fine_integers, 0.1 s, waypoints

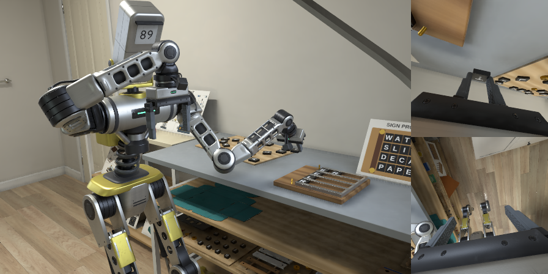R 386 -120 307, 0 0 -100, 0 -100 0, 110. L 353 600 88, -11 66 -74, -99 -16 0, 33. Base. Camera 1125 -717 519, -69 68 -24, 71 70 -4
38557,-11964,30678,31413,-20,2,11000,35283,59969,8774,-19545,16587,7551,3276,0,0,0

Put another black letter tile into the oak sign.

38559,-12061,30672,31420,-20,1,11000,44767,55501,7270,-18040,17863,6947,2286,11,-8,3
